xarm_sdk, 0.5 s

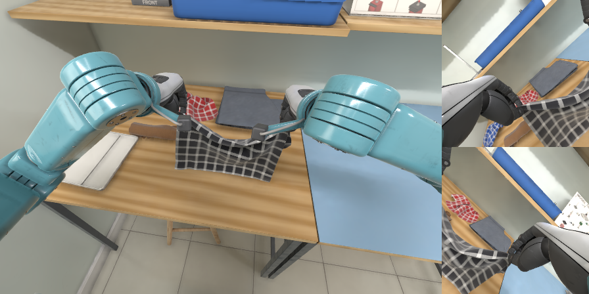R 491 -80 1039, 28 0 -96, 96 0 28, 0, tips 15 44 122, 21 55 125, 5 55 124. L 492 159 1043, 30 0 -96, -96 0 -30, 0, tips 16 -42 122, 21 -57 124, 4 -56 124. Base. Head 9 49. Camera 156 12 1332, 65 10 -75, 15 -99 0
right.set_servo_cartesian([491.4, -80.2, 1039.2, 163.5, 0.2, 89.9])
right.set_gripper_position(0)
right.move_thumb(15.4, 44.4, 121.8)
right.move_index(21.4, 55.2, 124.8)
right.move_middle(4.6, 55.0, 124.1)
left.set_servo_cartesian([492.5, 158.9, 1043.2, -162.8, 0.0, -90.3])
left.set_gripper_position(0)
left.move_thumb(16.2, -42.1, 122.0)
left.move_index(21.1, -57.0, 124.4)
left.move_middle(4.1, -56.0, 124.3)
base.move(0.0, 0.0, 0.0)
head.move(8.7, 48.8)

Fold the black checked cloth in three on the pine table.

right.set_servo_cartesian([491.4, -80.4, 1039.1, 163.5, 0.2, 89.9])
right.move_thumb(17.0, 57.2, 116.4)
right.move_index(20.2, 43.2, 119.7)
right.move_middle(4.8, 51.4, 122.6)
left.set_gripper_position(2)
left.move_thumb(17.2, -54.1, 116.9)
left.move_index(20.0, -47.7, 120.8)
left.move_middle(4.4, -51.8, 122.3)
base.move(0.0, -0.1, 0.0)
